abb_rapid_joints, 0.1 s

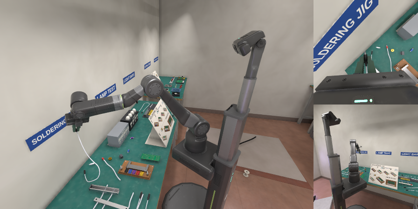R joints -63 52 42 -20 69 77, 515 591 1159, 42 11 -90, -14 -97 -18, 10. Torso joints 528. Base. Camera -329 800 1666, 62 -65 -43, -73 -69 -1
MoveAbsJ [-62.7,51.9,41.9,-20.4,69.2,77.4], vmax, fine, tool0;
g_MoveTo 10.3;
Set_torso [527.9];
Set_base [0.0,0.0,0.0];

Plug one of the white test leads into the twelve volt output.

MoveAbsJ [-62.6,48.6,40.2,-20.3,68.8,67.3], vmax, fine, tool0;
g_MoveTo 0.1;
Set_base [0.0,-0.1,0.0];
